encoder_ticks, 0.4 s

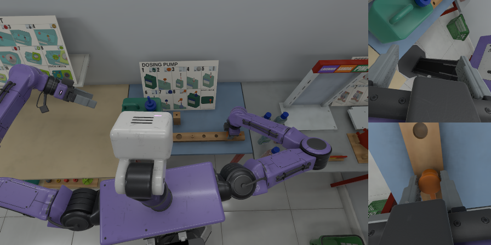R joints 117 86 34 121 -83 -76 -23, 369 -379 50, 0 0 -100, 99 -15 0, 34. L joints 146 60 40 94 12 -98 -4, 469 230 411, -14 -73 -67, -75 -36 55, 94. Torso joints 800. Base. Camera -22 -57 1096, 43 -8 -90, -18 -98 0
3383,3031,2432,3422,1104,1181,1782,34,3710,2727,2504,3121,2182,939,2002,94,800,0,0,2048

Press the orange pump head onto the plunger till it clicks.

3417,3058,2454,3439,1147,1110,1793,24,3710,2728,2504,3121,2182,939,2002,94,800,0,0,2048
